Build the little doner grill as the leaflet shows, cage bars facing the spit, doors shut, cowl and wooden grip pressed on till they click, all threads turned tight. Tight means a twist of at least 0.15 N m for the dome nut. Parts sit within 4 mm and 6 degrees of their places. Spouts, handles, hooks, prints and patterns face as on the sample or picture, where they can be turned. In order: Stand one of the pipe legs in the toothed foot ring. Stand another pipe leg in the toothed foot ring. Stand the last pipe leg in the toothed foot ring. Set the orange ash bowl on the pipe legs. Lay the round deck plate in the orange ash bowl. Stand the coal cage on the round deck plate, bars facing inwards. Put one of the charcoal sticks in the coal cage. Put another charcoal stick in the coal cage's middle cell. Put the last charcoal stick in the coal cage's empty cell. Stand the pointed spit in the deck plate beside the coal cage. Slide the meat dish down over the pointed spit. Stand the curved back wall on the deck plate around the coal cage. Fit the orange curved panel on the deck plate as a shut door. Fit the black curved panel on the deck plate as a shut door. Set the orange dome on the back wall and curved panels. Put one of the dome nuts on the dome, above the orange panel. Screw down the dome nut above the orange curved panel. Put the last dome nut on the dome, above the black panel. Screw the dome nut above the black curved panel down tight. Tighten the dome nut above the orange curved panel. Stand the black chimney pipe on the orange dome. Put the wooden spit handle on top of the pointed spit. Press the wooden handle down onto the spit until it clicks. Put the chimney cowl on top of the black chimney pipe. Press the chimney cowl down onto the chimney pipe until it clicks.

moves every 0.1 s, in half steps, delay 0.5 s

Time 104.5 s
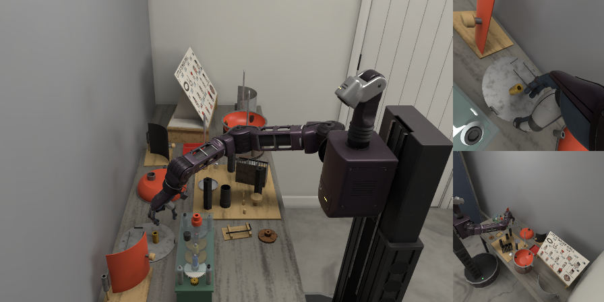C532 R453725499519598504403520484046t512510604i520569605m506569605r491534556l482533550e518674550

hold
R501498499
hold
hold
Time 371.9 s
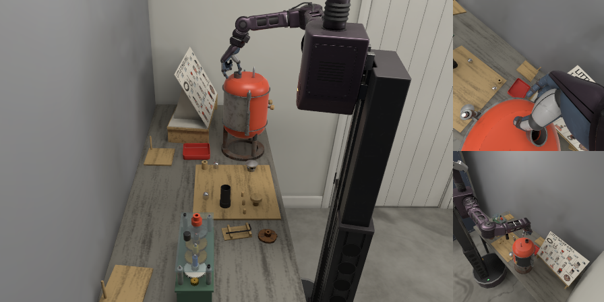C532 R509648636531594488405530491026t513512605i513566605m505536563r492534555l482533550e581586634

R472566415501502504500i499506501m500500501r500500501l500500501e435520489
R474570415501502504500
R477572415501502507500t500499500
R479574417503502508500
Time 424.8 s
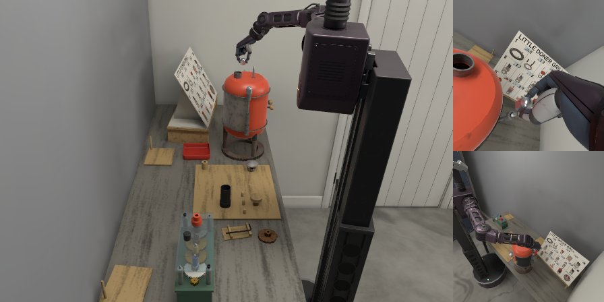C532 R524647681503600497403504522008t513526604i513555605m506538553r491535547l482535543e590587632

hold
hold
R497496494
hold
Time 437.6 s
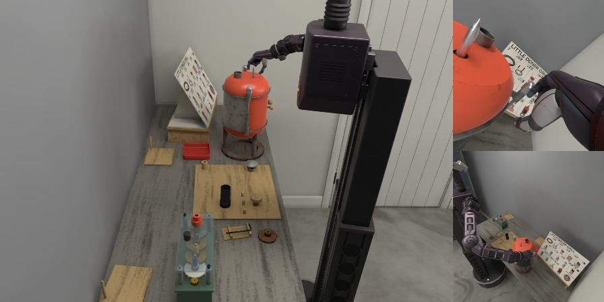C532 R535657679467594508409466522027t512511605i512564605m506536562r492534555l482533550e611604623

R487500524i498509500
R497500528i498509500
R509500528i498506499
R520498520i497500500
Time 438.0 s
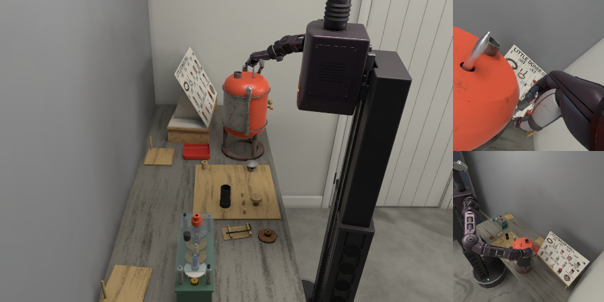C532 R532657676467594508408466521025t512511605i514561605m506536562r492534555l482533550e610603624

R524498507i497497500
R524498496i498496500
R518498484i500495500
R513498479i501495500
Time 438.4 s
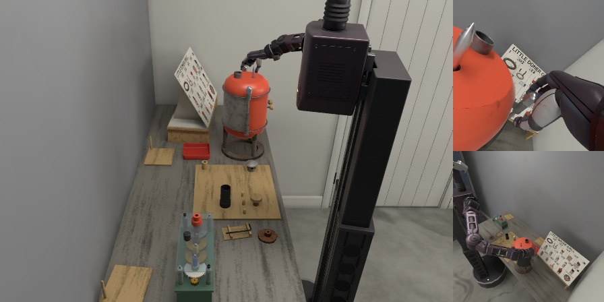C532 R529657680467594507408466521030t512511605i514572606m506536562r492534555l482533550e605604626

R506498475i502495500
R496498470
R487498470i502498500
R479498476i502501500
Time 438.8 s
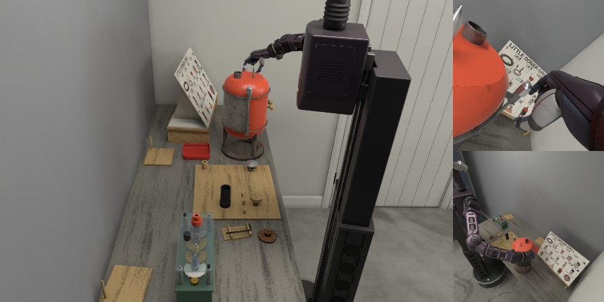C532 R533657683467594508409466521031t512511605i510573605m506536562r492534555l482533550e606604625

R475498489i501503500
R475500500
R479500510i500505500
R480500517i499507500
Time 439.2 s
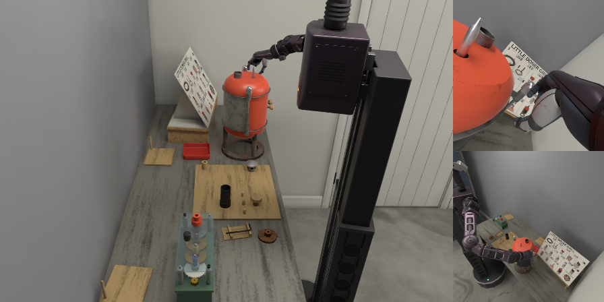C532 R535657679467594508409466522027t512511605i511565605m506536562r492534555l482533550e611604623

R487500524i498507500
R497500528i498507501
R510500527i497503500
R520500517i497499500
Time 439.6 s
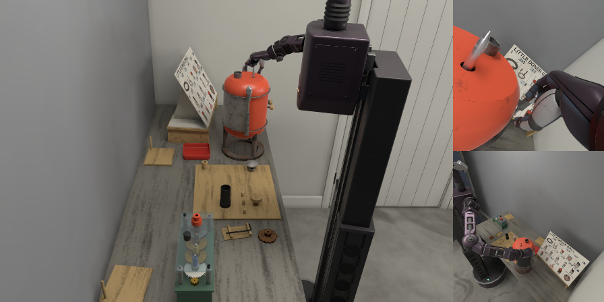C532 R531657676467594508408466521026t512511605i514562605m506536562r492534555l482533550e610603624

R525498506i498496500
R524496496i499495500
R518498484i500494500
R514498477i501493500
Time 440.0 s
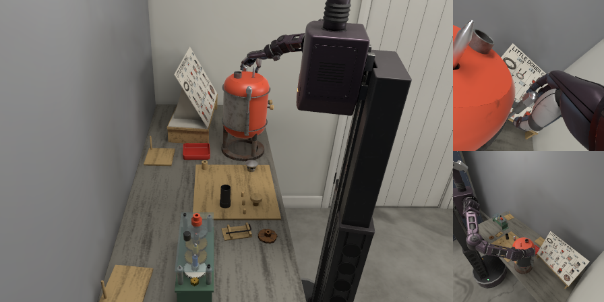C532 R529657680467594507408466521030t512511605i514572605m506536562r492534555l482533550e605604626

R507498473i502494500
R499498470i502495500
R487498470
R480500477
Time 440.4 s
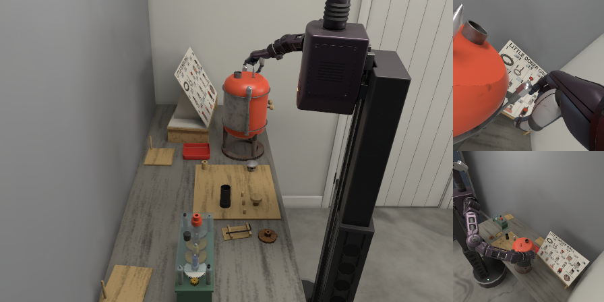C532 R533657683467594508409466521031t512511605i510573605m506536562r492534555l482533550e606605625

R484500487i500502500
Ri500503501
Ri500505501
Ri500506501
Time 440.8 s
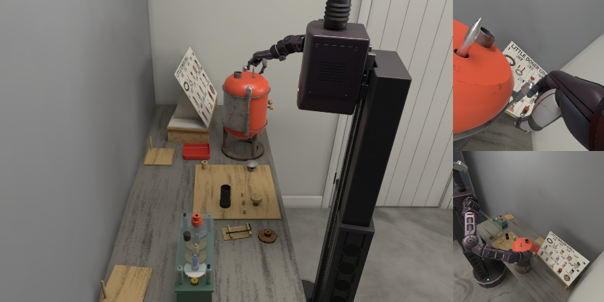C532 R536657679467594508409466522027t512511605i512564605m506536562r492534555l482533550e611604623

Ri500506500
R490498499i500507500
R482498501
R477498506i499508500
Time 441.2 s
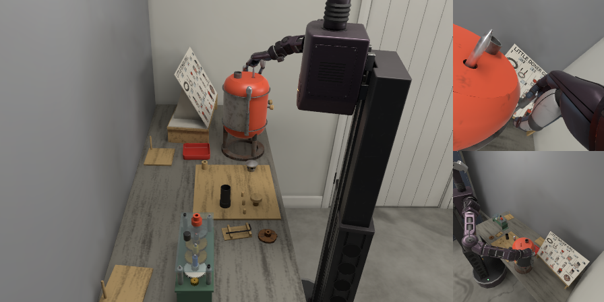C532 R533657676467594508408466521026t512511605i513563605m506536562r492534555l482533550e611604623

R477500514i498509500
R483500520
R494500525i497507499
R501500527i497502499
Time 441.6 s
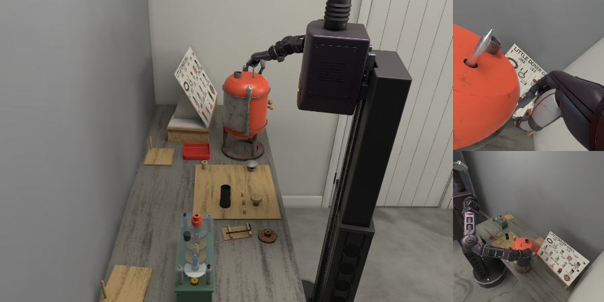C532 R533657676467594508408466521026t512511605i513564605m506536562r492534555l482533550e611604623

R501498527i498498499
R499498516i500495500
R497498506i501495501
hold
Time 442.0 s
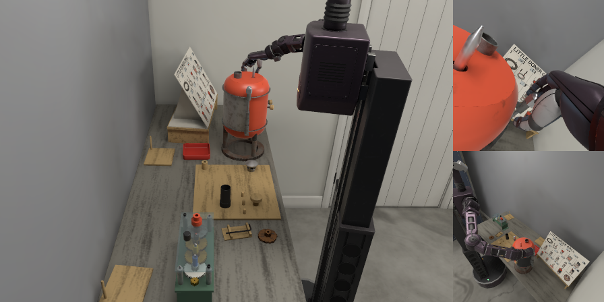C532 R529657678467594508408466521030t512511605i514571606m506536562r492534555l482533550e607604625

Ri501498500
hold
hold
R501498493
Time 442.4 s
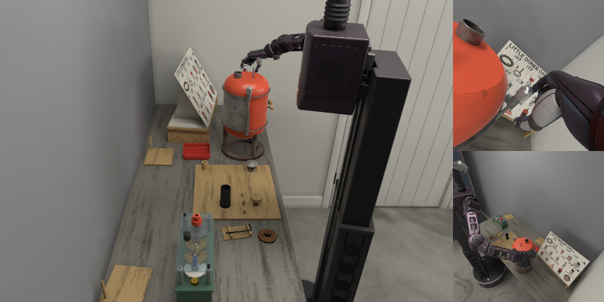C532 R529658684466594507409466521031t512511605i511572605m506536562r492534555l482533550e603605626

R504496490
R510498490
R511498494i500499500
R513500496
R514498494i501496500
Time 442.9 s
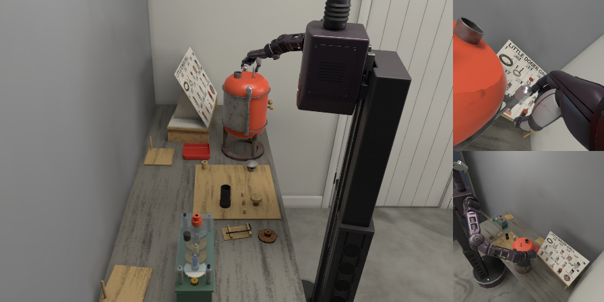C532 R529658684467594508408466521029t512511605i513568605m506536562r492534555l482533550e602605627

R514498491i501496500
R511498491
R510498490i501496501
R507498487i502496501
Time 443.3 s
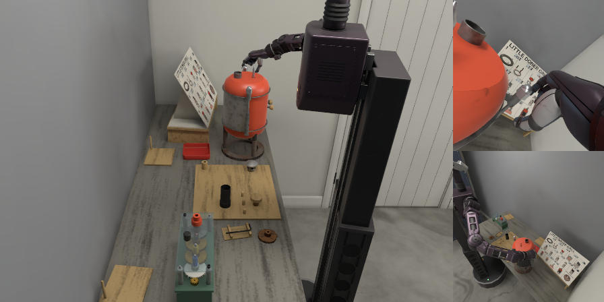C532 R531658683467594508408466521030t512511605i512571605m506536562r492534555l482533550e604605626

R507500484i502496500
R507498484
R503498483
R497498483
